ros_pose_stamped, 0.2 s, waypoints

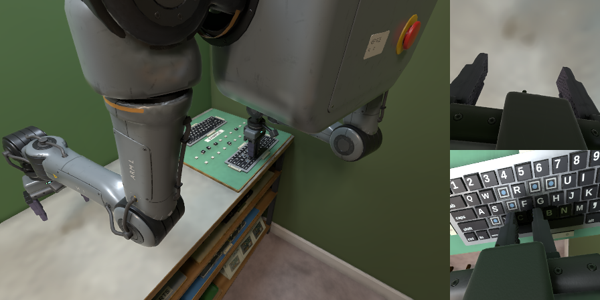R 324 -250 41, 1 0 -100, 23 -97 0, 22. L 434 409 104, 0 0 -100, 0 -100 0, 94. Base. Camera -187 342 606, 62 -53 -58, -65 -76 0
right_pose: {position: {x: 0.3237, y: -0.2504, z: 0.0410}, orientation: {x: -0.993, y: -0.115, z: -0.006, w: 0.000}}
right_gripper: {position: 0.0218}
left_pose: {position: {x: 0.4336, y: 0.4087, z: 0.1039}, orientation: {x: -1.000, y: 0.000, z: 0.000, w: 0.000}}
left_gripper: {position: 0.0940}
base: {forward: 0.0000, left: 0.0000, turn_left: 0.000}

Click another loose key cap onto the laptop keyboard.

right_pose: {position: {x: 0.3223, y: -0.2501, z: 0.0303}, orientation: {x: -0.993, y: -0.115, z: 0.001, w: 0.001}}
left_pose: {position: {x: 0.4333, y: 0.4086, z: 0.1041}, orientation: {x: -1.000, y: 0.000, z: 0.000, w: 0.000}}
base: {forward: 0.0000, left: 0.0001, turn_left: 0.000}
